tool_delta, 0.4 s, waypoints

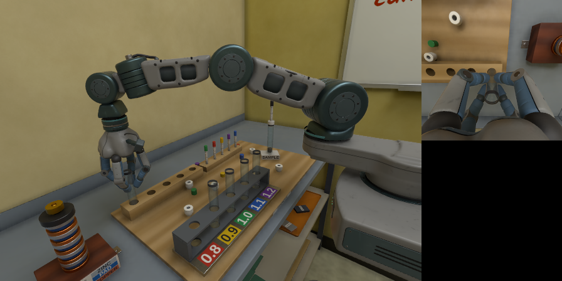R -245 311 510, 0 100 0, -100 0 -8, 18, tips 0 -19 157, 20 0 157, 0 18 157, -17 0 157. Base. Camera 424, -2 36 93, 100 6 0

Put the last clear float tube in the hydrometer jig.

R520476446500500500486t500512494i483500491m500484492r518500491 B500500500
